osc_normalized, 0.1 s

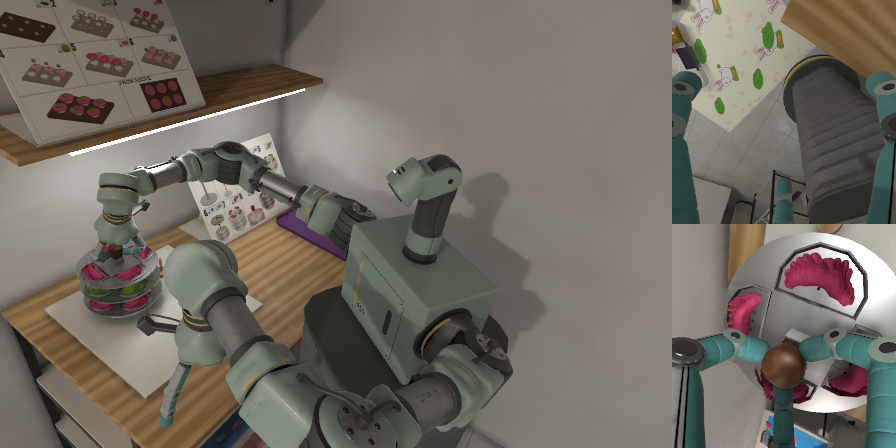R 576 -485 1002, 15 -33 -93, -19 92 -36, 28, tips 0 -22 132, 20 11 131, -19 10 129. L 450 49 1106, 0 0 -100, 0 -100 0, 142, tips 0 82 147, 71 -41 147, -71 -41 147. Base. Camera 522 495 1721, -43 -72 -55, -89 43 13

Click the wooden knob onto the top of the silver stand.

[-0.010, 0.002, 0.009, 0.000, 0.000, 0.000, 0.57, 0.000, -0.010, -0.003, 0.007, 0.005, 0.000, -0.008, 0.012, 0.001, 0.000, 0.000, 0.000, 0.000, 0.000, 0.000, -1.00, 0.000, 0.000, 0.000, 0.000, 0.000, 0.000, 0.000, 0.000, 0.000, 0.000, 0.000, 0.000]
